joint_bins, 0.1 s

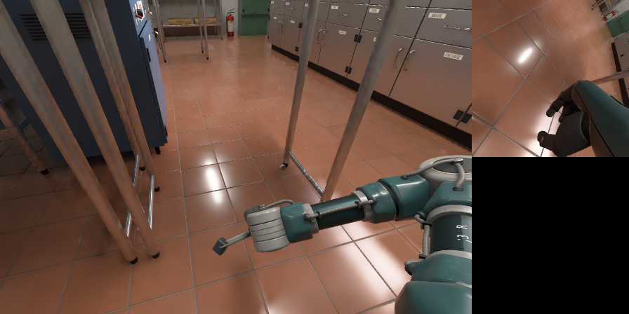R joints 83 69 -110 134 29 -81 83, 420 -253 208, -4 -24 -97, 98 -18 0, 14, tips 15 27 124, 16 67 125, 6 44 74, -10 40 66, -22 39 60. Torso joints 26. Base. Head -26 37. Camera 128 -40 761, 72 -34 -61, -43 -90 0

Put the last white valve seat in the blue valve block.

128 128 128 128 128 128 128 37 128 128 128 128 128 128 128 128 128 128 128 128 128 128 128 128 142 128 128 128 128
